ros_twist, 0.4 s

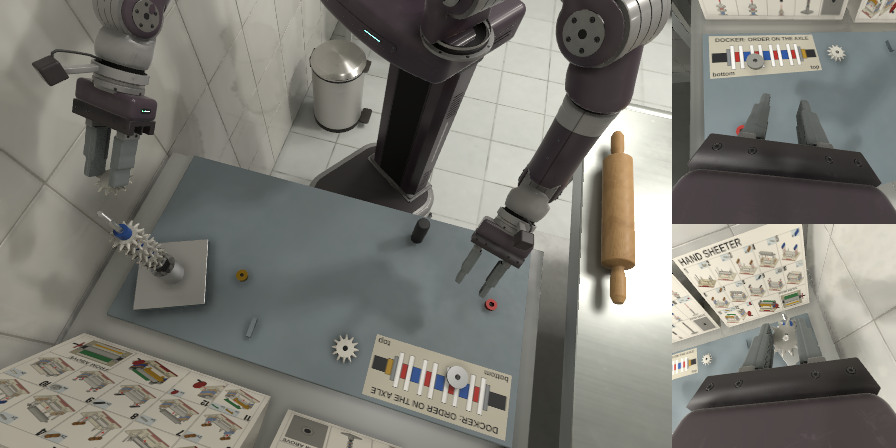R 670 84 362, 66 35 -67, 47 -88 0, 33. L 250 524 125, 71 24 -66, 32 -95 0, 39. Base. Camera 593 533 849, -26 -33 -91, -80 61 1

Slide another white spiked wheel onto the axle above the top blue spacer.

right_twist: {linear: {x: -0.001, y: 0.000, z: 0.000}, angular: {x: 0.00, y: 0.00, z: 0.00}}
right_gripper: {position: 0.032}
left_twist: {linear: {x: -0.130, y: 0.116, z: -0.075}, angular: {x: -0.01, y: -0.01, z: 0.27}}
left_gripper: {position: 0.039}
cmd_vel: {linear: {x: 0.000, y: 0.000}, angular: {z: 0.000}}
